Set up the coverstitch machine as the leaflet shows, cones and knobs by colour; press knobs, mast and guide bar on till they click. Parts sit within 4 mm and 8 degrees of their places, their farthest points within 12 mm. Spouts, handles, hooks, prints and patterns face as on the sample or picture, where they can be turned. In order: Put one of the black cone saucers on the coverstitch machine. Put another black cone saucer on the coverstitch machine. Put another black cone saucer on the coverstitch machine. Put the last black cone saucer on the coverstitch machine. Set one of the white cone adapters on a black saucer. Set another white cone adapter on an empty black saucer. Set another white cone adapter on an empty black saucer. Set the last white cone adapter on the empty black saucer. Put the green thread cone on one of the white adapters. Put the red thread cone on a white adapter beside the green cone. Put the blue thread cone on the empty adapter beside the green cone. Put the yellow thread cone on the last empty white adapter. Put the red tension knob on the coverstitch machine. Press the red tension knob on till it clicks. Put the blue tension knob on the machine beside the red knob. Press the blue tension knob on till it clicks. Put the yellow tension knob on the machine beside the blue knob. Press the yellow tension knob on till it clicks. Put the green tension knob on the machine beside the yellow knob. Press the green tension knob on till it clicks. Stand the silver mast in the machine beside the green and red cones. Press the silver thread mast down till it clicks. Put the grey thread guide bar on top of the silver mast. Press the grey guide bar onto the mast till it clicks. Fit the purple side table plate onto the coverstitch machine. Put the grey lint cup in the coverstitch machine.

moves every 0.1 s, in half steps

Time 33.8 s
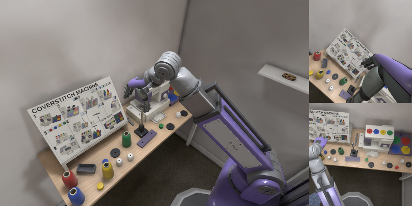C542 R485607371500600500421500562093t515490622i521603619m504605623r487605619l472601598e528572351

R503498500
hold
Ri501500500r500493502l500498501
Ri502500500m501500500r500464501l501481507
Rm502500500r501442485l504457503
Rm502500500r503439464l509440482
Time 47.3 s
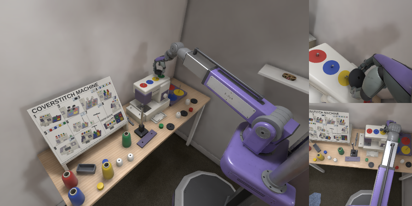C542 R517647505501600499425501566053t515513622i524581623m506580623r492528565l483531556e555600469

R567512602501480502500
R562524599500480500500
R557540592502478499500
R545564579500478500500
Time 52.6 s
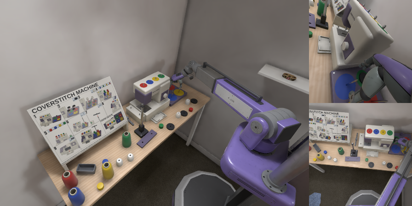C542 R555692516500600501400500499074t515503622i524591623m506592623r492531578l482532570e590639496

R561524403498462501500
R537526398497462500500
R506528391499460498500
R482528387499460498500
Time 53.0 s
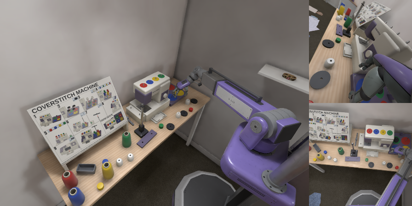C542 R563697496499600500403499474074t515503622i524591623m506592623r492531578l482532570e596643483

R468528385499460498500
R461528386499462498500
R459526387499462498500
R458526385499462498500
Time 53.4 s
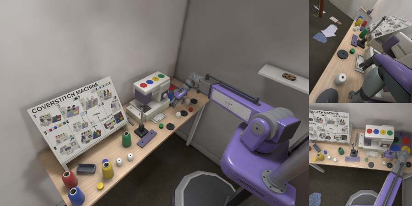C542 R556702474500600501413500450074t515503622i524591623m506592623r492531578l482532570e588646469

R458528388499460498500
R458530388500462500500
R459536392498462501500
R462540400498466501500
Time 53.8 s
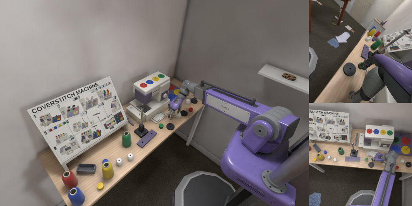C542 R548708453501600501429501430074t515503622i524591623m506592623r492531578l482532570e577651454

R472546428497476500500
R484546457500486500500
R494532482
R499514493
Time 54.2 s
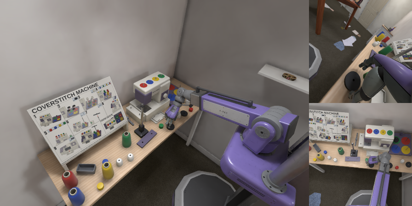C542 R544716443501600501438501421074t515503622i524591623m506592623r492531578l482532570e572657447

hold
hold
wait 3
R500500503
hold
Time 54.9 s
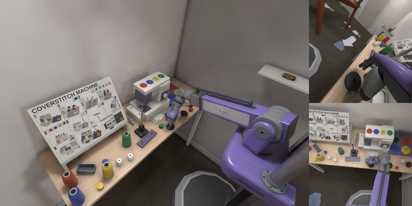C542 R544717442500600501438501422074t515503622i524591623m506592623r492531578l482532570e572658447

R501500502
hold
hold
hold
R501514502498498501500
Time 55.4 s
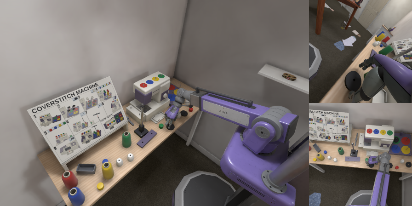C542 R544717443500600501438501422074t515503622i524591623m506592623r492531578l482532570e572658447

R500530503
R500536503
R501530502t500502500i500498500m500499500
R502520499t500506500i500495501m500495500
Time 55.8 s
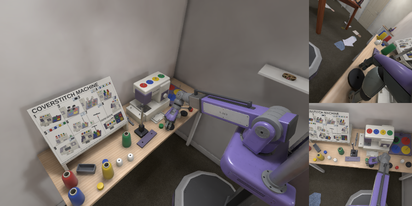C542 R544724443500600500439500421072t515504622i524590623m506591623r492531578l482532570e572663449

R500510500t500509500i500494501m500492500
R500504500t500509500i500494500m500495500
Rt500503500i500497500m500495500
Rt500505500i500496500m500493500
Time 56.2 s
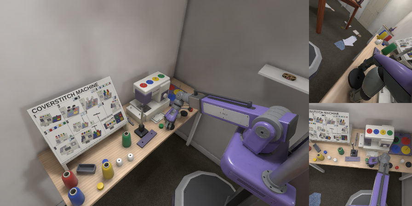C542 R544724443500600500439500421062t515508622i524583623m506586623r492531578l482532570e571664449

Rt500508500i500494500m500490500
Rt500511500i500492500m500495500
Rt500511500m500494500
Rt500501500i500503500m500499500
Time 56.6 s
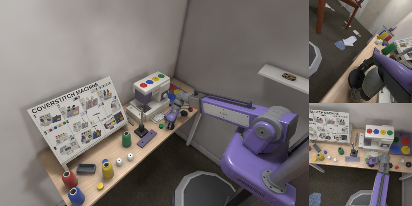C542 R544724443500600500439500421053t515511622i524579623m506580623r492531578l482532570e572664449

Rt500506499i499501500m500496499r500500498l501500499
Rt501509499i499499500m500495499r500499496l501499496
Rl502499496
R502500499t500510499i500496500m500493499r500499496l502499496
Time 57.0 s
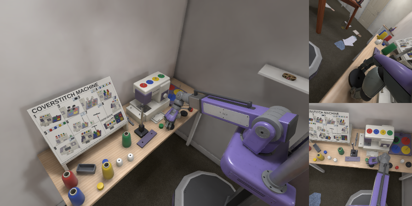C542 R544724443500600501439500421053t515512622i524581623m506579623r492530575l483531566e571664449

R502496499r500499496l502500496
R502488499
R500478500r500499496l501499496
R500478500r500499496l500499496
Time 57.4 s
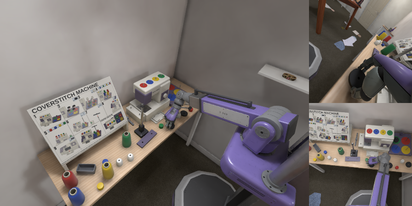C542 R544722443500600500439500421052t515512622i524580623m506579623r492529571l484531562e572663448

R500486500
Rr500499496l500500497
Rr500499496
hold
R503496500r500500497l500501499
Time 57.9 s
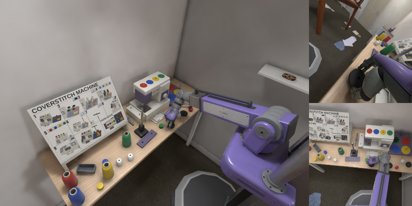C542 R544721443500600500439500421052t515513622i524580623m506579623r492528566l483531558e572661448

R505480506499502498500
R508462517499506498500
R516450543500516500500r500501498
R524448570501528502500
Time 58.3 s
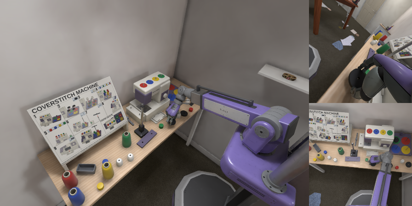C542 R546714448500600500433500425052t515513622i524580623m506579623r492528565l483531557e574656451

R535450590500536500500
R537454598500540500500
R538460600500540500500
R538464600502542499500
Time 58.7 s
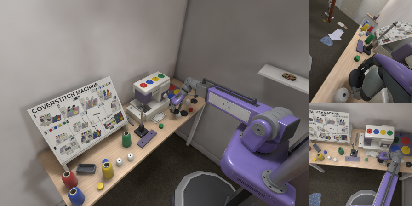C542 R553705467500600499416500446052t515513622i524580623m506579623r492529564l483531556e583649463

R538464600502542499500
R535464600502540499500
R533464601502540499500
R531466601502540499500
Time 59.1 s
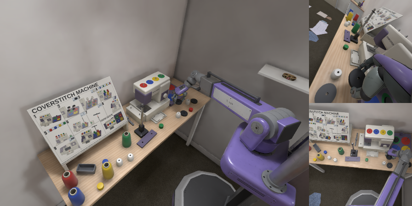C542 R559698487501600499404500471052t515513622i524580623m506579623r492529564l483531556e592644474

R526466601503542500500
R517466603503542500500
R507466606502542499500
R497470606500540500500
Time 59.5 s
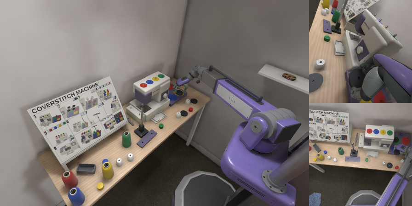C542 R562692507501600499400501498052t515513622i524580623m506579623r492529564l483531556e596638486

R487474610503540500500
R478478609503540500500
R473482608502542499500
R471486612502542499500
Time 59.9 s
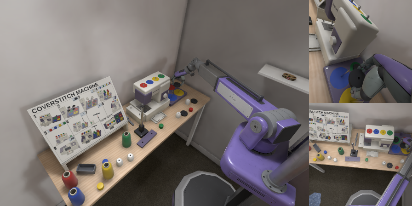C542 R558688529501600499403501525052t515513622i524580623m506579623r492529564l483531556e593635500

R471490612503542500500
R471494612503542500500
R472500606503540500500
R473508595503534500500
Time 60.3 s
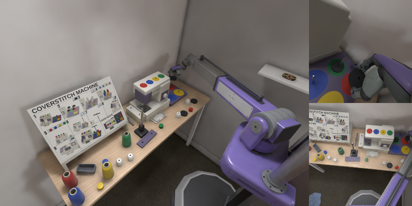C542 R553687550501600499414501550052t515513622i524580623m506579623r492529564l483531556e587634514

R481522566503524500500
R488530537503514500500
R494524515
R497510502502502499500
